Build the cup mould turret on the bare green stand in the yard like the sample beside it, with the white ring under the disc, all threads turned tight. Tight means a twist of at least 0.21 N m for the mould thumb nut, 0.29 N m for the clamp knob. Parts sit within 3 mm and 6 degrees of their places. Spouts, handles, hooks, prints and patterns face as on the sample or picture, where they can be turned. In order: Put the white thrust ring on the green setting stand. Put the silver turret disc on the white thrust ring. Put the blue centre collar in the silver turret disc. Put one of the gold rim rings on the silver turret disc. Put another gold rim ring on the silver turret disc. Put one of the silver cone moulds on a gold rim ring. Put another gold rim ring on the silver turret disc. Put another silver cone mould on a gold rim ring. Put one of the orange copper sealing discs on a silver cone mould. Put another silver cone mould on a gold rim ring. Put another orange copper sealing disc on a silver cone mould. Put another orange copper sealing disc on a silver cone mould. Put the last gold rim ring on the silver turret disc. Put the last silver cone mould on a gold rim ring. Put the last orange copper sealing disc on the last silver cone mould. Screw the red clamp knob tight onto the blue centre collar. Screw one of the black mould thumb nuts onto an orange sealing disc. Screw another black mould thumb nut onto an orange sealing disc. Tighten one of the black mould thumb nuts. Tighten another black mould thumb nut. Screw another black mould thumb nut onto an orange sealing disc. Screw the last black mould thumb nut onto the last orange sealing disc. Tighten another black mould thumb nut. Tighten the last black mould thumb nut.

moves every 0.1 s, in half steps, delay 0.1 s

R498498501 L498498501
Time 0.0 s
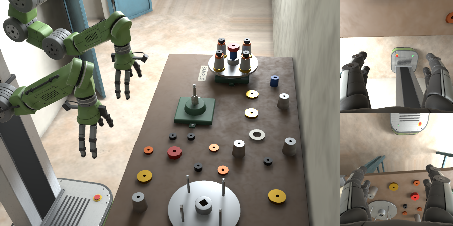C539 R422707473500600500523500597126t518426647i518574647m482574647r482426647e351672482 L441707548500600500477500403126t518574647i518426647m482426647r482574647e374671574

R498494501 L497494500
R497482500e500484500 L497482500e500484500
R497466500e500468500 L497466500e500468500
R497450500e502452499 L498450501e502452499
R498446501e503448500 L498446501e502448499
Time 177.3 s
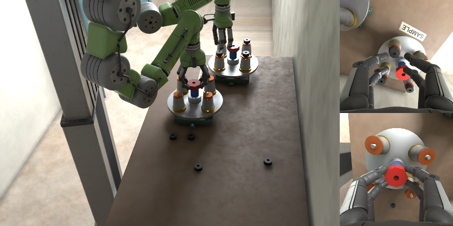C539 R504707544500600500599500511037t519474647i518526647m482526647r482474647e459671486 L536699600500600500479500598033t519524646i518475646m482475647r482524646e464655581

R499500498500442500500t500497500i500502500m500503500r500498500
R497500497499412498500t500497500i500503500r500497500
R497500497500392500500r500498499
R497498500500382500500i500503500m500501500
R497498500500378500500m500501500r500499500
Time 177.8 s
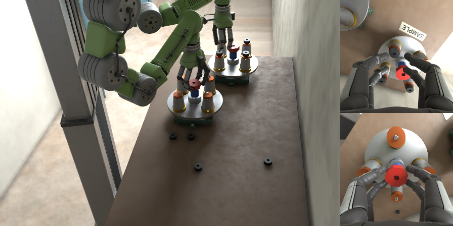C539 R504708544500600500564500577043t519470647i518529647m482529647r482470646e459668485 L536699600500600500479500598033t519524646i518475646m482475647r482524646e464655581

R497500500500376500500m500501500
R499500498500376500500t499499500m500501500
R499500498500378500500m500501500
R499498498500378500500
R499498498502378499500
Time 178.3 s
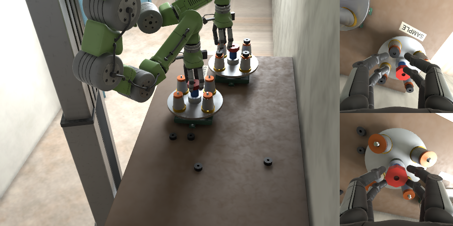C539 R504708544500600500462500592045t518470647i518531647m482530647r482470647e458663485 L536699600500600500479500598033t519524646i518475646m482475647r482524646e464655581

R497500497502378499500
R497500497500378500500
R497498500500378500500
R499498498500378500500
R497500500500376500500
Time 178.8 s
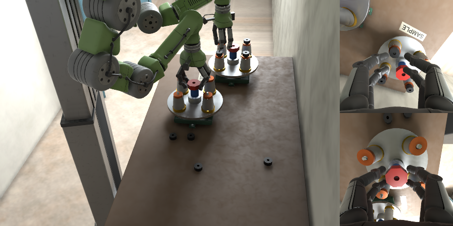C539 R504707544500600500400500510046t518469647i518531647m482530647r482470647e457658484 L536699600500600500479500598033t519524646i518475646m482475647r482524646e464655581

R499500498499376498500
R499498498502378499500
R497498497502378499500
R497500500500378500500e499492498
R497500500500378500500
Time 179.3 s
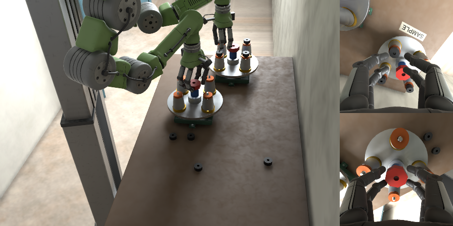C539 R504708544500600500445500417046t518469647i518531647m482530647r482470647e457654483 L536699600500600500479500598033t519524646i518475646m482475647r482524646e464655581

R499500498500376500500e500500500
R499498498502376499500
R499498498500378500500
R499498498500386500500
R499500498500396500500
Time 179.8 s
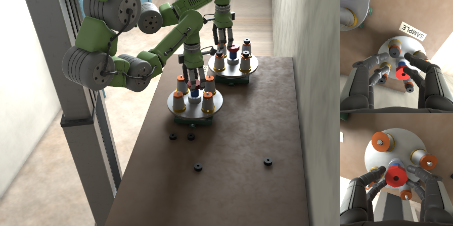C539 R504708544500600500546500411046t518469647i518531647m482530647r482470647e457652483 L536699600500600500479500598033t519524646i518475646m482475647r482524646e464655581

R499500498502426499500
R497498500500456500500
R497498500500480500500
hold
hold
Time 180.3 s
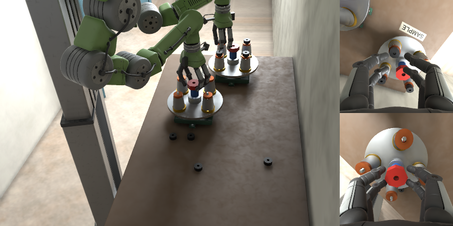C539 R504708544500600500576500435046t518469647i518531647m482530647r482470647e457650483 L536699600500600500479500598033t519524646i518475646m482475647r482524646e464655581

R497500497500502500500t500503500i500496500m500497500r500503500
R497500497500504500500t500505500i500494500m500495500r500505500
R499500498500504500500t500505500r500505500e500512500 Le500498500
R499498498500504500500t500505500i500494500m500495500r500505500e501512502
R499498498500504500500t500500499i500494500m500495500r500505500
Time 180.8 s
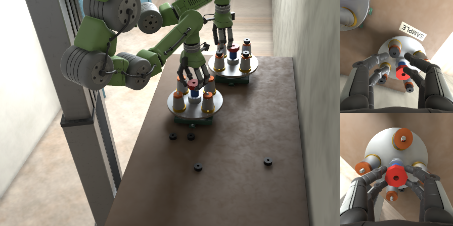C539 R504708544500600500575500433036t518473647i518526647m482526647r482474647e457652483 L536699600500600500479500598033t519524646i518475646m482475647r482524646e464655581

R499498498500510500500t500506498i500491497m500492498r500508498
R499500498500530500500t500519494i500475490m500476491r500524491
R499500498502556499500t500530488i500462480m500462481r500539481
R497498500502586499500t500533485i500458476m500458477r500543476
R499498498500610500500
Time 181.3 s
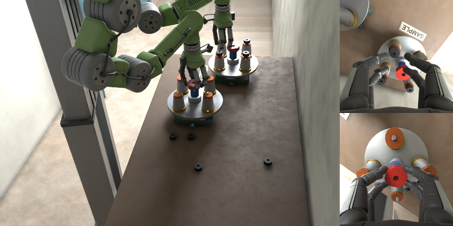C539 R504708544500600500545500411032t518475646i518523646m482523646r482477646e457654483 L536699600500600500479500598033t519524646i518475646m482475647r482524646e464655581

R499498498500622500500r500541477
R499498498500624500500
R499498498500622500500e503510503
R500498497500622500500
R500496497500624500500
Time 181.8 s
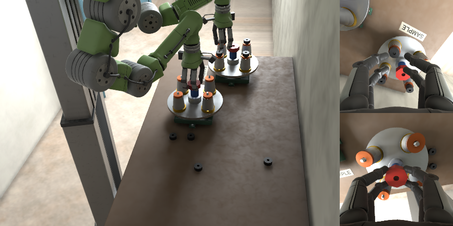C539 R504708544500600500443500418031t519476646i518523646m482524646r482477646e457658483 L536699600500600500479500598033t519524646i518475646m482475647r482524646e464655581

R500498497500624500500
R500498497500624500500
R500496497500624500500 L497498497
R499496496500624500500
R499498496500624500500
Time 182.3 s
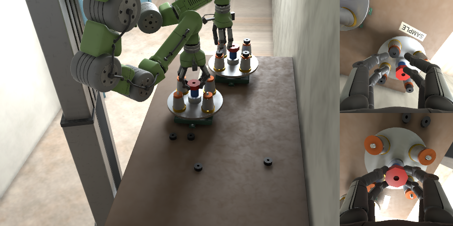C539 R504708544500600500401500512031t519476646i518523646m482524646r482477646e458664484 L536699600500600500479500598033t519524646i518475646m482475647r482524646e464655581

R497496497500622500500
R497496497500622500500
R497496497500624500500
R497496497500624500500e504506505
R497496497500624500500e501496502
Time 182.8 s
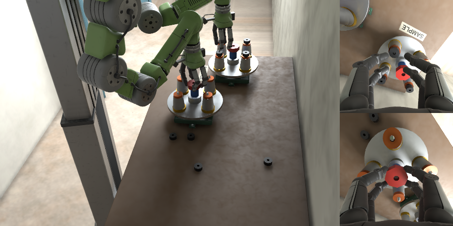C539 R504708544500600500465500594031t519476646i518523646m482524646r482477646e459669486 L536699600500600500479500598033t519524646i518475646m482475647r482524646e464655581

R497496497500622500500e500494500
R497496497500616500500e500498500
R497496497500606500500e501500502
R497496497500578500500e501498502
R499496498502550499500
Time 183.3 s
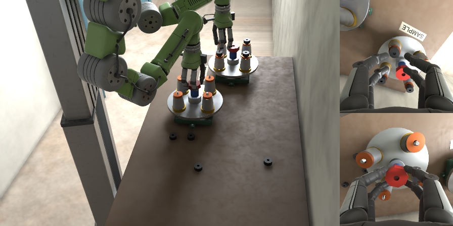C539 R504708544500600500552500586032t518475646i518523646m482524646r482479646e459668485 L536699600500600500479500598033t519524646i518475646m482475647r482524646e464654581

R497496500502526499500m500458477r500538479
hold
hold
hold
hold
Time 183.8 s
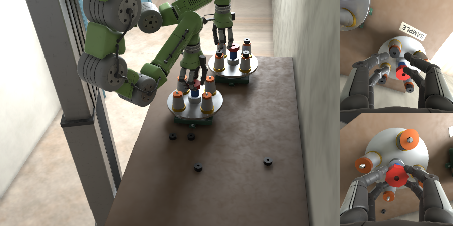C539 R504708544500600500559500581032t518476646i518523646m482524646r482479646e459669485 L536699600500600500479500598033t519524646i518475646m482475647r482524646e464654581

hold
hold
hold
hold
hold
hold
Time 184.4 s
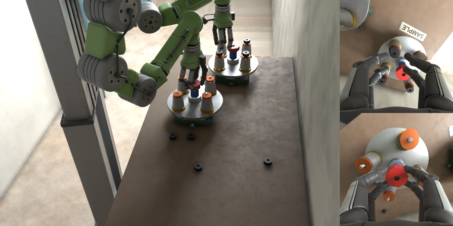C539 R504708543500600500560500580032t518476646i518523646m482523646r482479646e459669485 L536699600500600500479500598033t519524646i518475646m482475647r482524646e464654581

hold
hold
hold
hold
hold
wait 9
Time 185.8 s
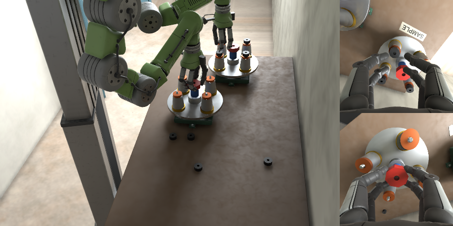C539 R504708543500600500560500580032t518476646i518523646m482523646r482479646e459669485 L536699600500600500479500598033t519524646i518475646m482475647r482524646e464654581

hold
hold
hold
hold
hold
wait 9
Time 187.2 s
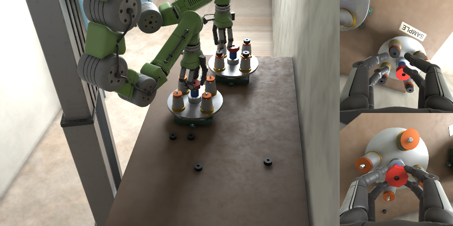C539 R504708543500600500560500580032t518476646i518523646m482523646r482479646e459669485 L536699600500600500479500598033t519524646i518475646m482475647r482524646e463654581

hold
hold
hold
hold
hold
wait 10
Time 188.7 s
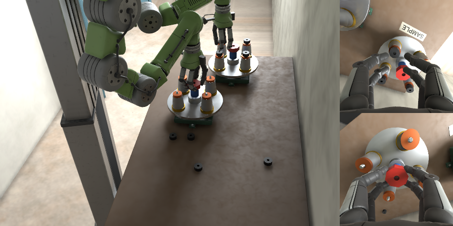C539 R504708543500600500560500580032t518476646i518523646m482523646r482479646e459669485 L536699600500600500479500598033t519524646i518475646m482475647r482524646e463654581

hold
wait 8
R497496500500500500500t500525490i501464483m501465483r501531485 Lt500499501i500501501m500503500r500499501
Rt500510497i500485496m500485496r500513496 Lt500496501i500504501m500505500r500496501
R497496500500498500500t500499500i500500501m500500501r500500501 Li500504500
Rt500499500i500501500m500501500r500499500 Lt500497499i500505499m500505499r500495499
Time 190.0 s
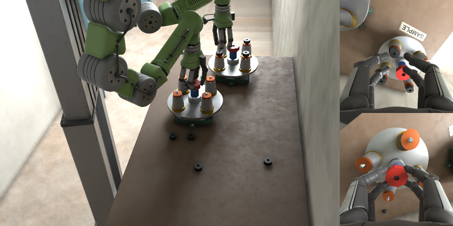C539 R504708544500600500560500580034t518474646i518524647m482524647r482477646e459669485 L536699600500600500479500598027t519521647i518478647m482479647r482522647e463654581

R497496500t500499499i500502499m500501499r500499499 Lt500499500i500502500m500501500r500498500
R497494500t500499499i500501499m500502499r500499499 Li500501500
R497484500t500496499i500505499m500504499r500495499 Lm500499500
R500474494t500494501i500506500m500506500r500492500
R508466482t500496501
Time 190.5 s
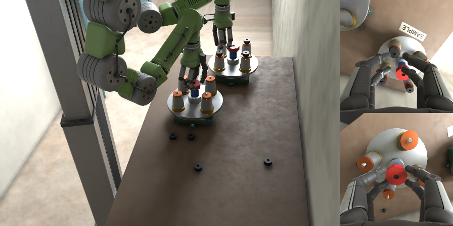C539 R504705544500600500559500580044t518469646i518529646m482529646r482472646e459667486 L536699600500600500479500598025t519520647i518480647m482480647r482520647e464654581

R521466463t500499501r500496501
R534476438m500501500
R549488417 L499498496
R560496399 L495496486
R570498388 L491494471500498500500
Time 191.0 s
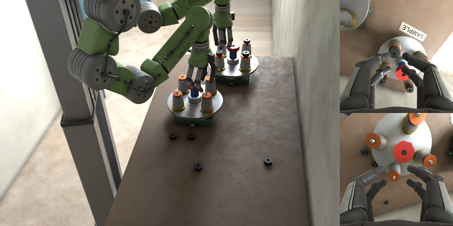C539 R514700527500600501560500580048t518468647i518532647m482532646r482468647e457663482 L536699599500600500479500598025t519520647i518480647m482480647r482520647e463654581

R573498383 L484494448499496498500
R574498381 L478496423499494498500
R573498380 L471498395500492500500
R573498380 L467498377498490501500
R566498384 L466500367498490501500
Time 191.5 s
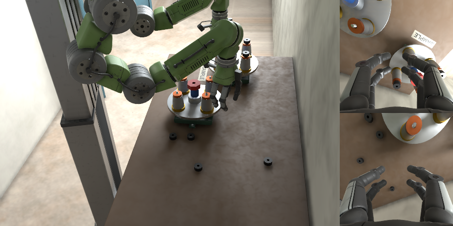C539 R533700498499600501560500580048t518468647i518532647m482532646r482468647e462660480 L531698578500600500473500596024t519520647i518480647m482480647r482520647e456657577

R557496386 L463502364498490501500e480506486
R533496380497502497500 L463504364498490501500e488504486
R510496372 L463506364497490500500
R489498366 L463510364497490500500
R475498365 L462512366497490500500
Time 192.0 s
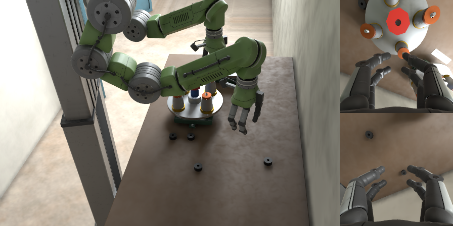C539 R541699466500600501560499580048t518468647i518532647m482532646r482468647e467658476 L522699544500600501465500594024t519520647i518480647m482480647r482520647e454659573

R465498366 L463512364498490501500
R453498368 L465514366498490501500
R444498373 L466524370497490500500
R434498377 L466536373497490500500
R422498384 L467544375497490500500
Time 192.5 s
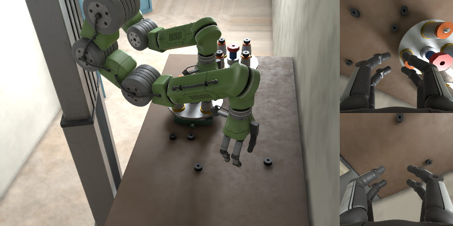C539 R529699433501600501560499580048t518468647i518532647m482532646r482468647e465656471 L514705510500600501456499590024t519520647i518480647m482480647r482520647e461664561

R414498390e485478486 L467546375497490500500
R408500395497502503500e485476486 L467552375497490500500e518510433
R403500399 L468558379497492500500e514498431
R404498403 L469566389497492500500
R411498411 L474572403496492498500
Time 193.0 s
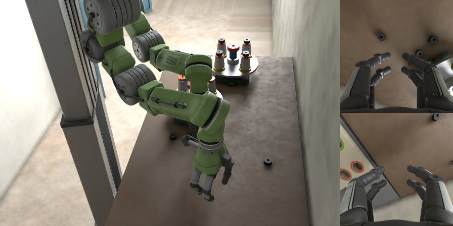C539 R506699406500600501561499579048t518468647i518532647m482532646r482468647e461652467 L506720479500600502449498586024t519520647i518480647m482480647r482520647e466666544

R424500426 L481570426496494498500
R440500444 L487562452
R460498463 L493546477496498501500
R476498479 L498530491
R488498492
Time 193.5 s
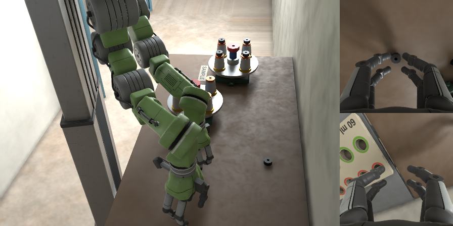C539 R493699392500600500561500579048t518468647i518532647m482532646r482468647e461651461 L503734467500600501447499585024t519520647i518480647m482480647r482520647e467666535

L500504503
hold
hold
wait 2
R498498504
R497498505 L498498504
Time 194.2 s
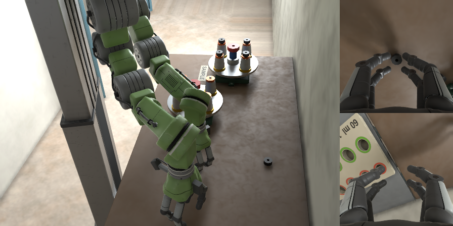C539 R493699392500600500561500579048t518468647i518532647m482532646r482468647e461651461 L503735467500600500447500585024t519520647i518480647m482480647r482520647e467666536

hold
hold
hold
Rt500503500i500497500m500498500r500503500 L498514501t500496500i500503500m500503500r500496500
Rt500509500i500492500m500492500r500509500 L498528501t500494500i500505500m500505500r500494500
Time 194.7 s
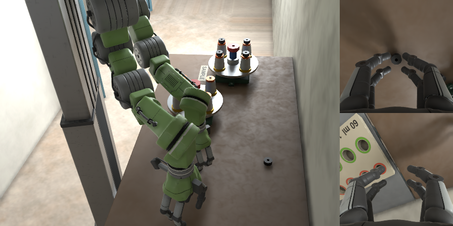C539 R493699392500600500561500579047t518469647i518532647m482532646r482468647e461651461 L503735468500600500447500585023t519519647i518480647m482481647r482519647e467666536

Rt500511500i500488500m500489500r500512500 L500528503t500494500i500505500
Rt500502499i500497499m500498500r500503499 L498516501t500494500i500505500m500505500r500494500
Rt500506498i500492498m500492498r500509497 Lt500494500i500505500m500505500r500494500
Rt500503500i500497500m500497500r500503500 Lt500494500i500505500m500505500r500494500
Rt500502500i500498500m500497500r500503500 Lt500494500i500505500m500505500r500494500
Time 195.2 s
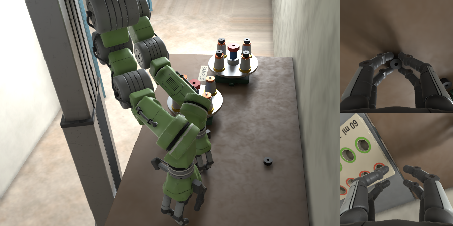C539 R493699392500600500561500579025t518479646i518521645m482522645r482480645e461651461 L503740468500600500447500584006t519510647i518488647m482488647r482511647e467666535

Rt500504499i500494499m500494499r500506499 Lt500494500i500505500m500501500r500494500
Rt500499501i500501501m500501501r500499501 Li500505499r500498499
Rt500502499i500496499m500497499r500503499 Lt499496498i500504498m500505498r500495498
Rt500499501i500502501m500501501r500497501 Lt499494496i500508496m500511496r500490495
L500498503t499491495i500512494m500515494r500486493
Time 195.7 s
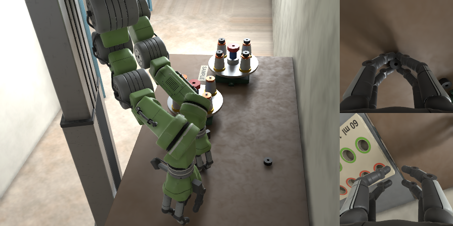C539 R493699392500600500561500579021t518481646i518518646m482519646r482482646e461651461 L503740468500600500447500585000t519505647i518491646m482490646r482506646e467666535

L498488504i500512494m500514494
L498472507i500513494r500488494
L496450517t500492496
R498498504 L495432534i500512495
R506496510500492500500 L492420558
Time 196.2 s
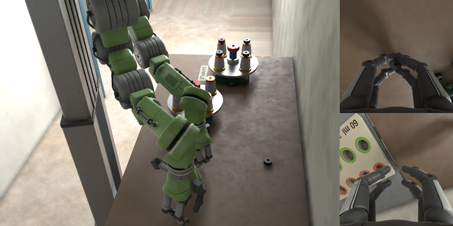C539 R493699392500600500561500579024t518480646i518520646m482520646r482480646e461651461 L503731471500600499447500585000t519504646i518492646m482492646r482505646e466667539

R517496522500480500500 L489412581502500499500
R534494542500462500500e502504517 L488416601e485502537
R551494559500444497500e502508511 L487424613e471504573
R572494575500426497500 L487438621
R584498589500412500500 L485448625501496502500
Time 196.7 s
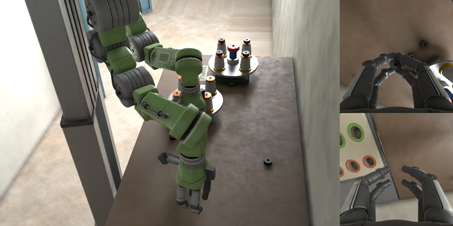C539 R504698403500600500526500596024t518480646i518520646m482520646r482480646e461652466 L500711496501600499447502585000t519504646i518492646m482492646r482505646e458669558

R590502599500404500500 L485458628504478502500
R591506601502402499500e510512518 L484462631503458500500
R590514602502402499500 L486468632503428500500
R588518601500402497500 L486472632501404502500
R587524602502402499500 L486474632503390503500
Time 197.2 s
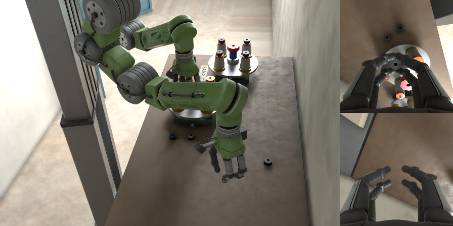C539 R527701429499600499444500583024t518480646i518520646m482520646r482480646e464653471 L496701528501600498415501552000t519504646i518492646m482492646r482505646e444667578

R587530602502404499500 L485478628504392502500
R586538600502406499500 L485484620504410502500
R581546599503408497500 L488490604503434500500
R580556594503410497500 L491504580503460500500
R578566589502414496500 L492518558503480500500
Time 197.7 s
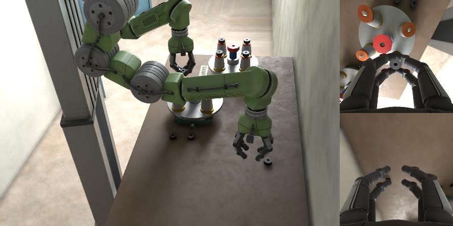C539 R548711454499600500401499515024t518480646i518520646m482520646r482480646e474655473 L493698556500600499401500486000t519504646i518492646m482492646r482505646e427664584

R570576580500424497500 L495526534503492500500
R558582569500436497500 L498522515
R542576548502454496500 L500514506
R526566530503470497500 Le487474503
R512546514502484499500 L496500501
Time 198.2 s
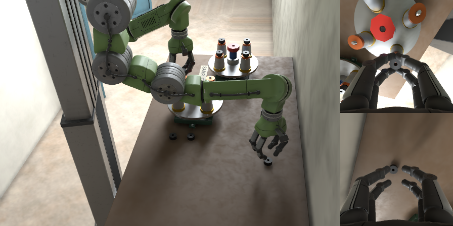C539 R561730470499600500407499464024t518480646i518520646m482520646r482480646e485659476 L493702560500600500402500483000t519504646i518492646m482492646r482505646e425667584

R502530506500494497500
R500514500
hold
hold
hold
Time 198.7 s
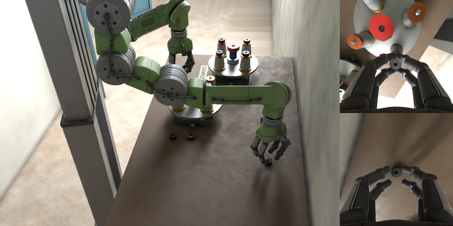C539 R562735470500600500408500462024t518480646i518520646m482520646r482480646e486661476 L493702560500600500402500483000t519504646i518492646m482492646r482505646e425667584

hold
hold
hold
hold
R499514498t500505500i500496500m500496500r500504500 L496506498500462500500e498502501
R499526498 L496512498500426500500
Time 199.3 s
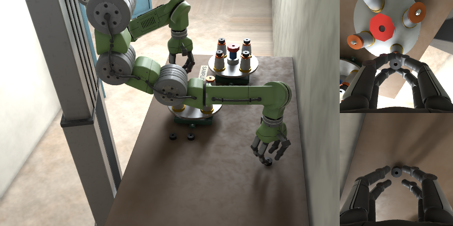C539 R562735470500600500408500462022t518481646i518519646m482519646r482480646e486661476 L493703560500600500403500474000t519504646i518492646m482492646r482505646e424667584

R497526500t500505500i500496500m500496500r500504500 L496516498500424500500
R497514500t500505500i500495500m500496500r500504500 L499512498500452500500
R497506500t500505500m500496500r500504500 L497508500500500500500
Rt500505500i500495500m500496500r500504500 L496502501500544500500
Rt500505500i500495500m500496500r500505500 L497500503500584500500
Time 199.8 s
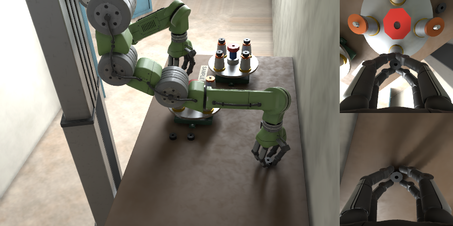C539 R562740470500600500408500462007t518490646i518513646m482513646r482487646e486662476 L493705560500600500412500453000t519504646i518492646m482493646r482505645e424669584

Rt500505500i500495500m500495500r500504500 L497500503500608500500
Rt500505500i500495500m500495500r500505500 L497500503500620500500
Ri500495500m500495500r500505500 L497500503500622500500
Ri500499500m500494500r500501500 L498500501500622500500
Ri500498499m500497499r500502499 L498500501500620500500
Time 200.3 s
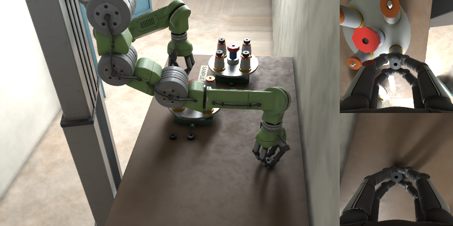C539 R562739470500600500408500462000t519494647i518508647m482510648r482491647e486662476 L493706560500600500413500550000t519504646i518492646m482493646r482505645e423665584

Rt500505498i500493497m500493497r500507497 L498500501500620500500
Rt500509496i500488495m500488494r500512495 L498500501500622500500
R498488501t500511495i500485493m500486493r500514494 L498500501500622500500
R495474504500496500500m500487494r500513494 L498500501499622498500e497494500
R489452512500488500500 L498500501499622498500e500504500
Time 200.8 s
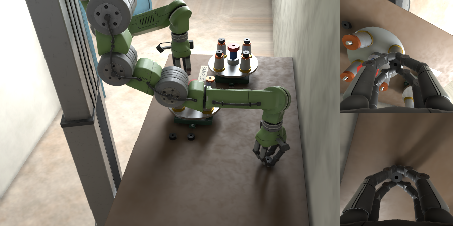C539 R562737470500600500408500461000t519498646i518505646m482507646r482494646e486662476 L493706561500600500502500600000t519504646i518492646m482493646r482505645e422660585

R479434521500478500500 L500500500500622500500e503510500
R466416540500462500500 L500500500502622499500
R451412556500446500500e475486508 L499500498502620499500e501498502
R440414571500432500500e474500510 L497500500500622500500e500502500
R434420582500422500500e472504511 L499500498500622500500e502504499
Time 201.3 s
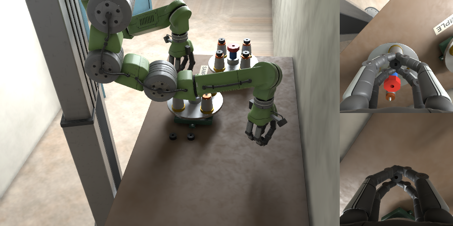C539 R553718481500600500428500430000t519498646i518505646m482506646r482494646e476658479 L493706560500600500589500546000t519504646i518492646m482493645r482505646e423661585

R425432590500414500500 L499500498500622500500
R420444594500408500500 L497500500500622500500e498500501
R417454597500406503500e466482503 L497500500499620498500e500506500
R419460598500404503500 L497500500499620498500
R419466598501404502500 L497500500500622500500e498500501
